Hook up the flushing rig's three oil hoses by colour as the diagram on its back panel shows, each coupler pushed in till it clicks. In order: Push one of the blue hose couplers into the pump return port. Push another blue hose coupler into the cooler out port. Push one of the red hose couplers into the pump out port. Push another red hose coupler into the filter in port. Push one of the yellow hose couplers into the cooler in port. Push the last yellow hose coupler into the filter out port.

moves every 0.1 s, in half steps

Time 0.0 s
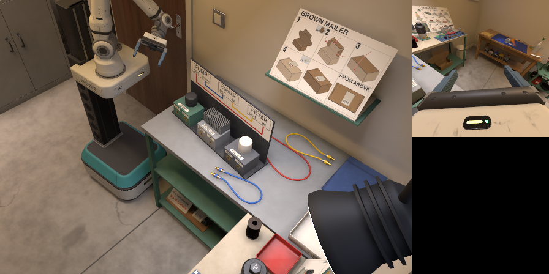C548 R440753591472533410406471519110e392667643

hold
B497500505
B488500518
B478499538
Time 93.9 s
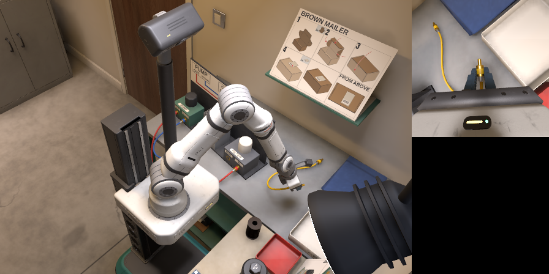C548 R604812459548587512522502402016e529684445

R417470457501482489500
R431472464501486489500
R444478471501490492500
R460484481500494494500
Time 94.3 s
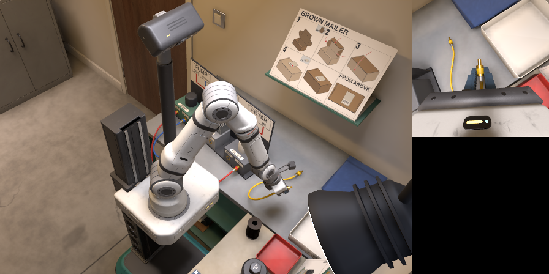C548 R590807452554583518531500405016e517677439

R476490487500496497500
R489496493
hold
hold
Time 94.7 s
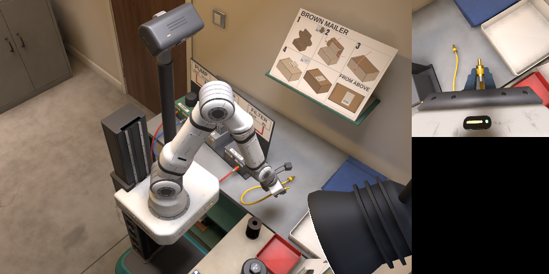C548 R588806451554582518532500405016e514675438

hold
hold
B497500500
B491500500
B484500500
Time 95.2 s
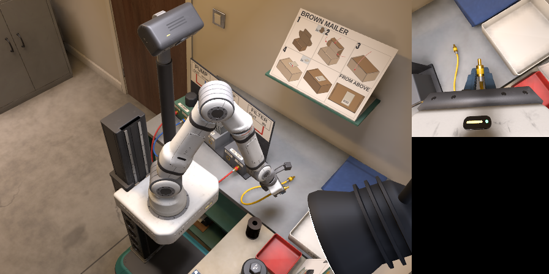C548 R587806452554582519532500405016e513675439

B477500500
B471500499
R498498501 B465500499
B459500499
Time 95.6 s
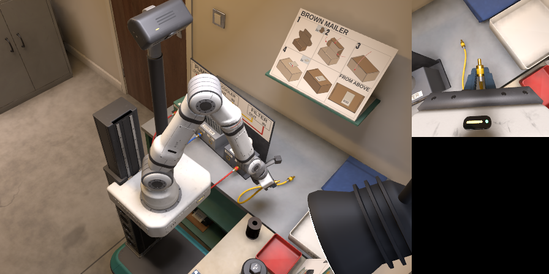C548 R578806460554582518532500405016e504675447

B455500499
B451500499
B447500499
B445500499
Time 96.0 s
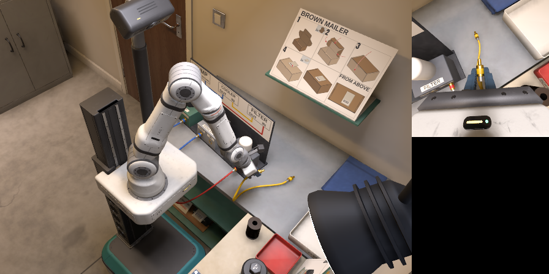C548 R562806474554582518532500405016e488675461

B444500498
B444500498
B444500498
B445501498
